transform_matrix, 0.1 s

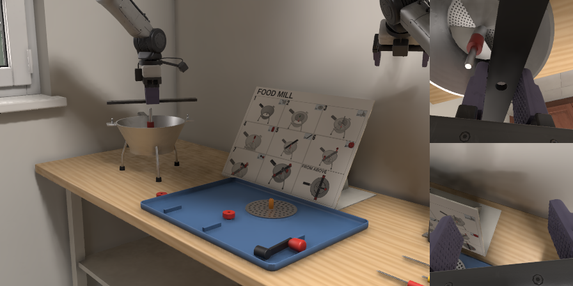R 385 -132 377, 72 -1 -70, -1 -100 0, 94. L 419 561 238, 0 -1 -100, -84 -54 1, 30. Base. Camera -881 -168 447, 90 37 -23, 37 -93 0
right matrix: 0.695 -0.008 0.719 0.385 -0.004 -1.000 -0.008 -0.132 0.719 0.003 -0.695 0.377; gripper: 0.094
left matrix: 0.545 -0.839 -0.001 0.419 -0.839 -0.545 -0.008 0.561 0.006 0.005 -1.000 0.238; gripper: 0.030
base: 0.000 0.000 0.000

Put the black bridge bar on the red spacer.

right matrix: 0.696 -0.008 0.718 0.385 -0.004 -1.000 -0.007 -0.132 0.718 0.002 -0.696 0.377
left matrix: 0.612 -0.791 -0.001 0.444 -0.791 -0.612 0.002 0.583 -0.002 -0.001 -1.000 0.233; gripper: 0.001
